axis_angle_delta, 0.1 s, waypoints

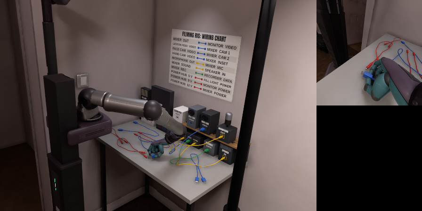R 376 -179 9, -41 -9 -91, -26 96 2, 0, tips 19 36 107, 19 57 108, 6 43 64, -10 42 57, -20 38 54. Base. Camera -594 -1186 858, 66 67 -34, 72 -69 5

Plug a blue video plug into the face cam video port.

position: 0.0 -1.0 -0.9; rotation: -0.27 -0.22 0.94 4.5; gripper: 0.1; thumb: 0.3 2.7 -2.1; index: 0.6 -2.6 -2.1; middle: 0.0 0.0 0.0; ring: -0.1 0.0 0.0; little: 0.1 0.0 0.0
base: 0.0 0.0 0.0
